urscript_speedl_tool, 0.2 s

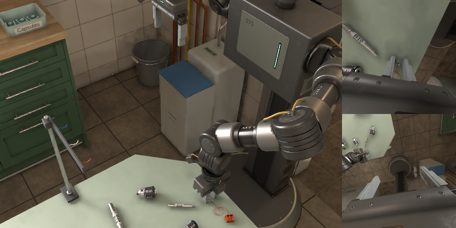R -3 641 994, 0 100 0, -58 0 81, 110. L 128 1086 715, 0 100 0, 81 0 59, 22. Camera 1098, 0 70 71, 100 0 0

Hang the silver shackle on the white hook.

speedl(in_tool([0.000, 0.000, 0.000, 0.00, 0.00, 0.00]), a=5) # right
rq_move(0) # right
speedl(in_tool([0.002, -0.002, 0.000, 0.00, 0.00, 0.00]), a=5) # left
rq_move(204) # left
